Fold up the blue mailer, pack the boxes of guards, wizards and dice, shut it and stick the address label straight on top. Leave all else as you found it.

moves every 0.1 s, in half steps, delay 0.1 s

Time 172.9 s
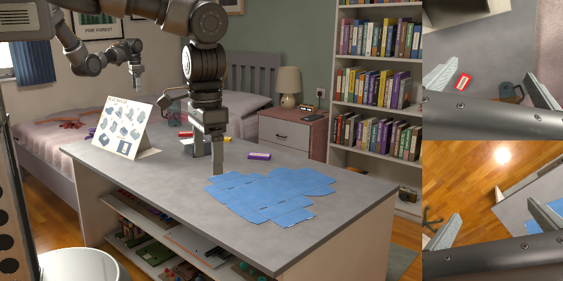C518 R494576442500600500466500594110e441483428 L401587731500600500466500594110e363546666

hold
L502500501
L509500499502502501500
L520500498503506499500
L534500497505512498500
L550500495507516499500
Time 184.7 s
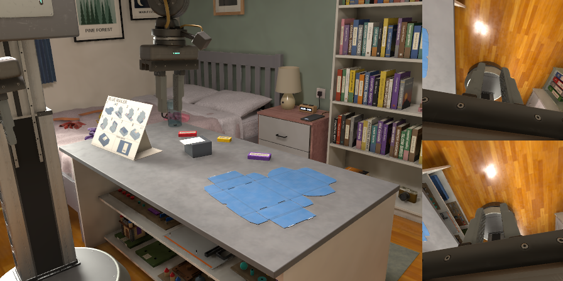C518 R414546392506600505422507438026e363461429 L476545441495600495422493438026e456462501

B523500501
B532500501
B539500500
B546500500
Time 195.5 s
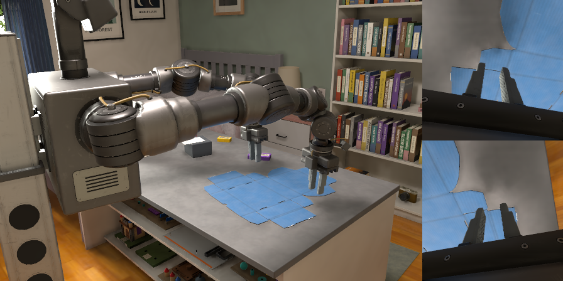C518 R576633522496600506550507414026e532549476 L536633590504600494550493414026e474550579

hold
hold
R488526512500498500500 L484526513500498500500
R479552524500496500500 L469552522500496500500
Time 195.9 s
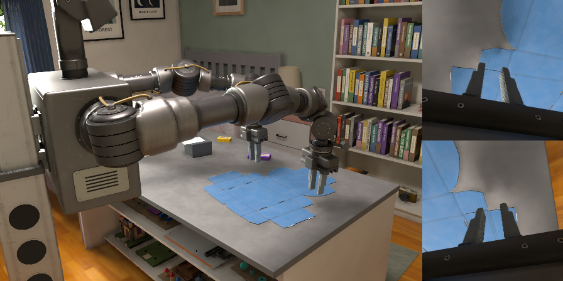C518 R576633522496600506550507414026e532549476 L536633591504600494550493414026e474550579

R479562524 L472564521
R489552515 L485556511
R497540503 L495540502
R498530499 L498530499
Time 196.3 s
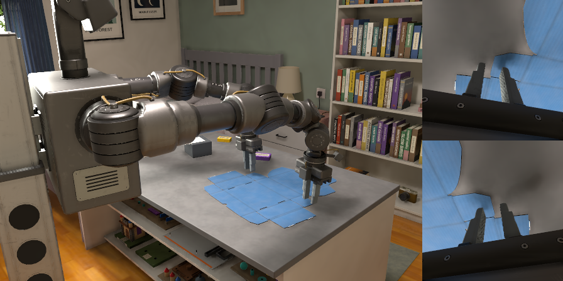C518 R573644525496600506552507415026e530556480 L531645594504600493552493415026e470555586

R500522500 L500522500
R500516500 L499518502
R500510500
L500510500
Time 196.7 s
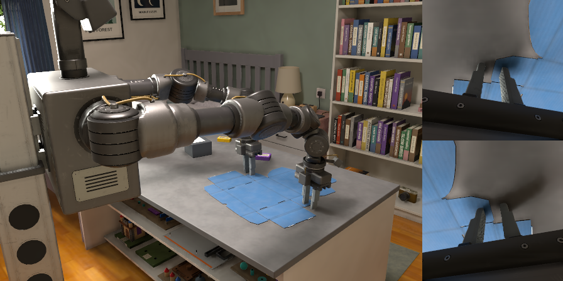C518 R573648525496600506552507415026e529560481 L531648594504600494552493415026e471558586

hold
hold
R493506510 L507508490
R488504519 L512506481
R485504526 L517504475
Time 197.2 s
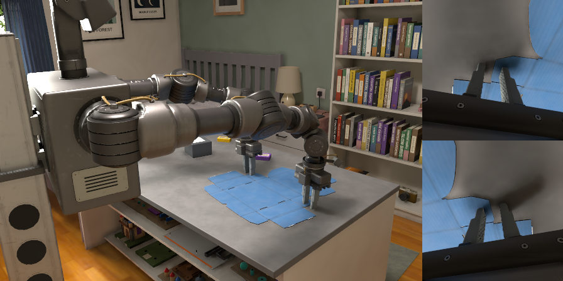C518 R572648526496600506551507415026e528560481 L532648593504600494552493415026e471559585

R489504521 L514504478
R493498512 L509498484
R494490508 L506490492
R493476510506500502500 L506476492495500496500
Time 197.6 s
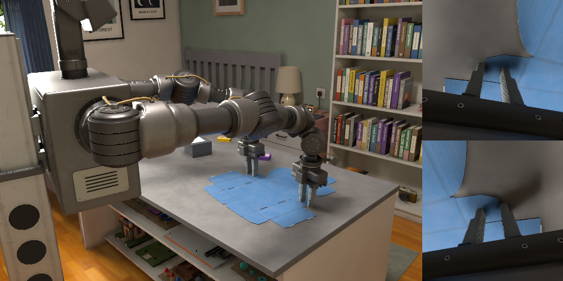C518 R571648529496600505551506414028e526560484 L533648591503600495552494415027e473559582

R491464511509500504500 L505464487492500494500
R488458517510498507500 L510458482490502493500
R486458522510498507500 L512458477490502493500
R484458528512498507500 L519458471488502493500
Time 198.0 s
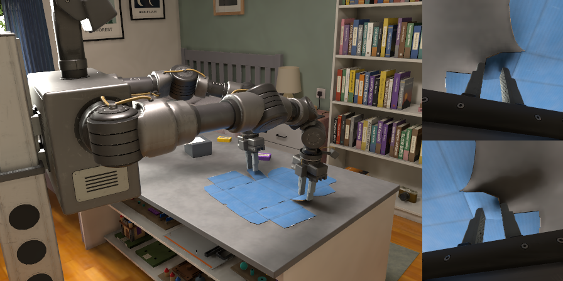C518 R570641530494599509551511415027e529555481 L534641590506599491552489415027e471555585

R484464528516500509500 L517464470484500491500
R501494498519500512500 L500494500481500490500
R520530467521500513500 L480530531477500488500
R525556461521500513500 L476556540477500488500
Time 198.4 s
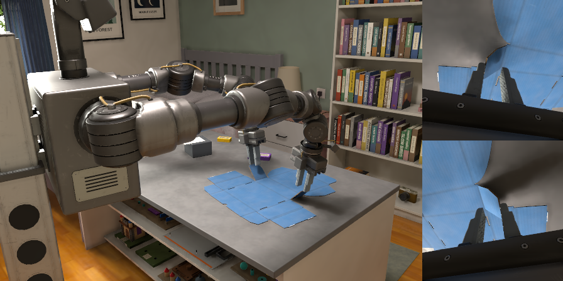C518 R569636531489597519550522417026e532551476 L535637588511598481551478417026e469551590

R514556478519500512500 L488558523481500488500
R499538497512500507500 L500538500
R492512514 L508512486
R487486521 L513484479
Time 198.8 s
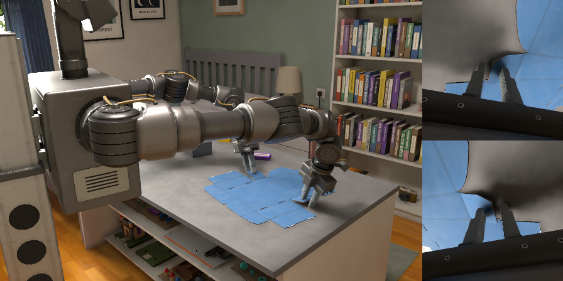C518 R571646528482594529548534419026e537559467 L533646591517594471549466419026e462560599

R488470519 L510468482500500500500
R486458522 L512458477
R481458529 L518458468
R477464538 L524466460
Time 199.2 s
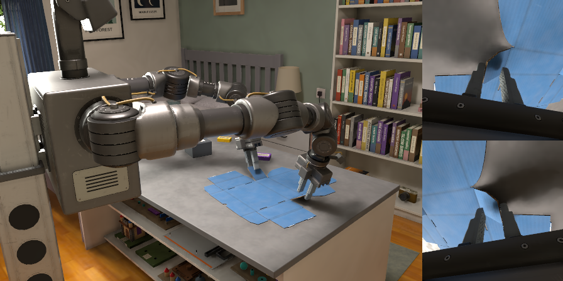C518 R569640532483594529548534419026e536556468 L535640587518594471549466419026e463557597

R472474545 L528474455
R469486552 L531486448
R466498555 L532498444
R468512556 L532512444
